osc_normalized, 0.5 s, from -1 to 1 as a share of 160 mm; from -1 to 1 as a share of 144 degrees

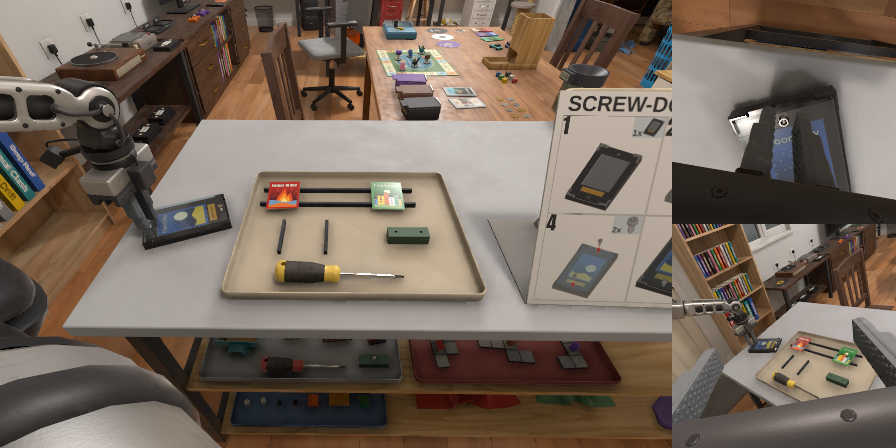R 375 -107 440, 24 96 -15, 97 -25 -5, 110. L 280 580 34, 0 0 -100, 88 47 0, 16. Base. Head 34 43. Camera 108 47 432, 60 41 -68, 57 -82 0

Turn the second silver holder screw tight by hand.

[0.000, 0.000, 0.000, 0.000, 0.000, 0.000, -1.00, 0.000, 0.000, 0.000, 0.000, 0.000, 0.354, 1.00, 0.000, 0.000, 0.000, 0.000, 0.000]
